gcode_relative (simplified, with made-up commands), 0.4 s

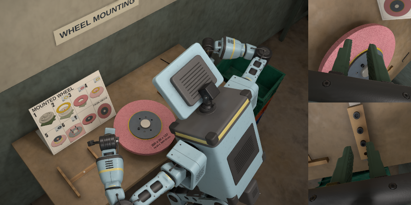R 374 -451 105, 0 0 -100, 98 -20 0, 22. L 449 303 193, 37 -46 -81, 45 -67 59, 25. Base. Camera -182 931 1733, 31 -49 -81, -79 -61 6

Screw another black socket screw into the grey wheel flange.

T1 G91 G1 X-2.1 Y-17.5 Z-21.4
